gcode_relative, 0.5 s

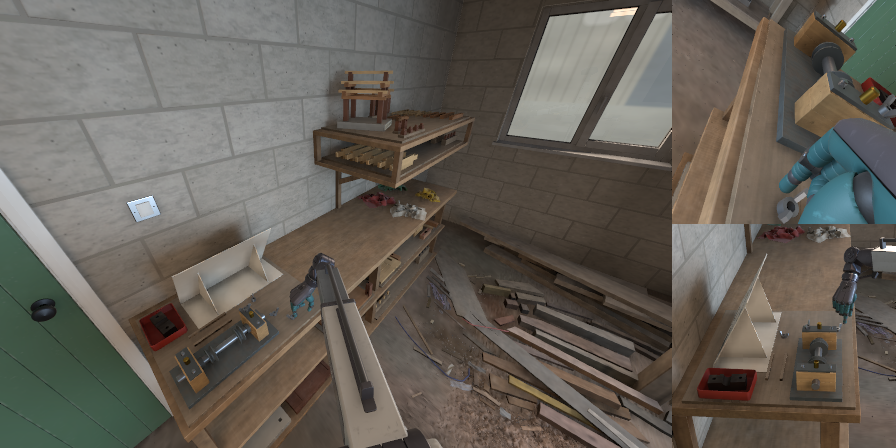R 615 -179 859, 0 0 -100, 17 99 0, 25, tips 15 17 122, 15 78 123, 7 36 87, -9 31 78, -18 32 70. Base. Camera 24 114 1685, 66 -53 -53, -62 -78 0

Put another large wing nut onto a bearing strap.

G91 G1 X1.7 Y1.8 Z1.8 A0.0 B-0.1 C-4.5 S29.8
M100 (thumb) -0.1 -3.1 -0.3
M100 (index) -0.1 3.5 -0.1
